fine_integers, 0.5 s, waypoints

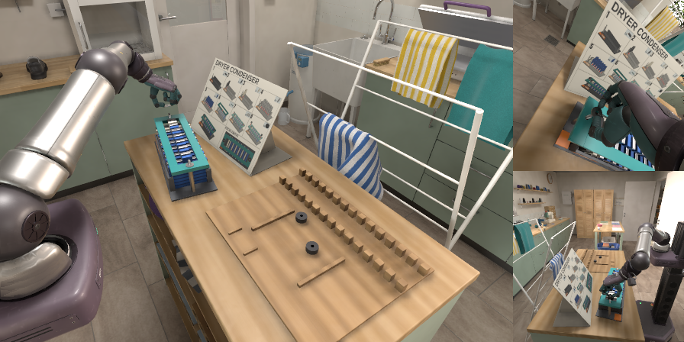R 438 616 147, 0 0 -100, 100 -7 0, 9, tips 18 30 107, 18 62 108, 6 44 64, -10 42 57, -22 41 52. Base. Camera 257 -480 639, 35 72 -59, 90 -44 0
43756,61578,14654,22941,21449,59,862,1756,2970,10667,1809,6232,10784,634,4431,6400,-968,4225,5732,-2188,4146,5177,0,0,0

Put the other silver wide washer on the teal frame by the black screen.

43696,61309,14664,22942,21446,63,0,1686,3177,10485,1896,5670,10562,635,4433,6391,-977,4200,5761,-2133,4067,5242,-6,8,0
